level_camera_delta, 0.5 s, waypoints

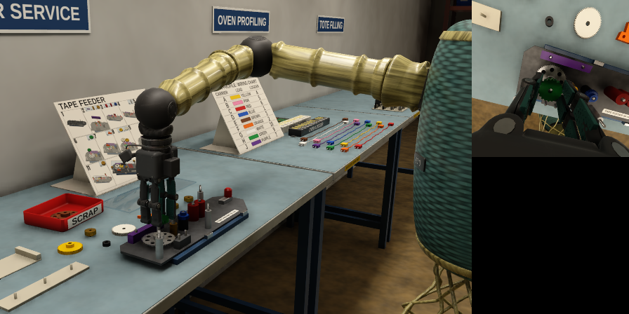R -161 397 1013, 0 100 0, 49 0 87, 37. Base. Camera 488, 0 25 97, 100 -2 0

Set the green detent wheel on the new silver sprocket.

R500505501500501500490 B500500500
